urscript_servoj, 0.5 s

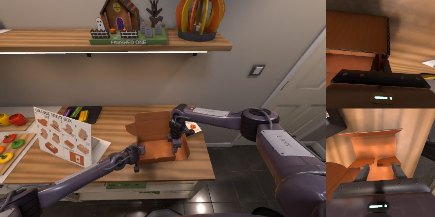R joints 68 26 -98 75 -68 -12 47, 483 -118 80, -3 3 -100, -100 -1 3, 66. L joints 31 34 -75 88 -7 -54 83, 517 109 37, 58 0 -81, 0 100 0, 9. Torso joints 932. Base. Head -7 46. Camera 131 -9 785, 69 -9 -72, -12 -99 0
servoj([1.1947, 0.4548, -1.7029, 1.3109, -1.1850, -0.2054, 0.8170]) # right
rq_move(102) # right
servoj([0.5411, 0.6011, -1.3061, 1.5428, -0.1178, -0.9375, 1.4511]) # left
rq_move(235) # left
set_torso([0.932])
set_base([0.000, 0.000, 0.0000])
set_head([-0.1217, 0.7996])

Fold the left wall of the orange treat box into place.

servoj([1.1856, 0.4469, -1.7129, 1.2895, -1.1724, -0.2077, 0.8026]) # right
servoj([0.5300, 0.5618, -1.3446, 1.4573, -0.0631, -0.9009, 1.4387]) # left
rq_move(238) # left
set_torso([0.931])
